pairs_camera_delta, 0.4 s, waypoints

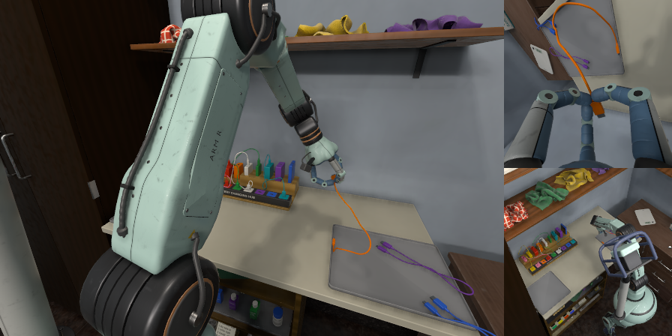R 256 43 679, 54 81 23, -23 -11 97, 5, tips 0 -2 132, 13 7 132, -13 6 132. Base. Camera 551, 0 -92 -40

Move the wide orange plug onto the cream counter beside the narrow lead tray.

position x=-84 y=-45 z=+31 rotation rx=-8.2 ry=-22.4 rz=-18.0 grip=-5 thumb thumb_x=+0 thumb_y=+5 thumb_z=-4 index index_x=-9 index_y=-5 index_z=-6 middle middle_x=+9 middle_y=-4 middle_z=-5 | base forward=+0 left=+0 turn_left=+0.0
